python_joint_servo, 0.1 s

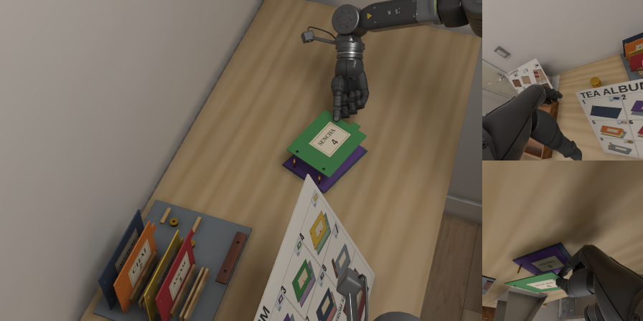R joints 32 92 -56 66 -31 85 -102, 336 -535 66, 38 92 -13, -27 -2 -96, 0, tips 14 43 124, 17 53 125, 7 45 63, -10 43 56, -22 42 51. L joints 91 27 -45 86 51 -106 38, 587 171 318, 0 0 -100, -100 0 0, 96, tips 15 12 123, 21 -106 124, 4 -106 125, -13 -107 122, -28 -104 102. Torso joints 243. Base. Camera 649 405 1116, -6 -63 -78, -99 13 -2
right.servo_j([0.559, 1.614, -0.983, 1.147, -0.538, 1.483, -1.773])
right.gripper.move(0.000)
right.move_thumb(0.014, 0.043, 0.124)
right.move_index(0.017, 0.053, 0.125)
right.move_middle(0.007, 0.045, 0.063)
right.move_ring(-0.010, 0.043, 0.056)
right.move_little(-0.022, 0.042, 0.051)
left.servo_j([1.580, 0.466, -0.780, 1.495, 0.882, -1.856, 0.668])
left.gripper.move(0.096)
left.move_thumb(0.015, 0.012, 0.123)
left.move_index(0.021, -0.106, 0.124)
left.move_middle(0.004, -0.106, 0.125)
left.move_ring(-0.013, -0.107, 0.122)
left.move_little(-0.028, -0.104, 0.102)
torso.move(0.243)
base.move(0.000, 0.000, 0.000)

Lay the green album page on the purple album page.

right.servo_j([0.555, 1.595, -0.981, 1.134, -0.544, 1.496, -1.707])
right.move_thumb(0.025, 0.076, 0.106)
right.move_index(0.023, 0.022, 0.107)
right.move_middle(0.007, 0.044, 0.063)
right.move_ring(-0.011, 0.044, 0.055)
right.move_little(-0.021, 0.041, 0.052)
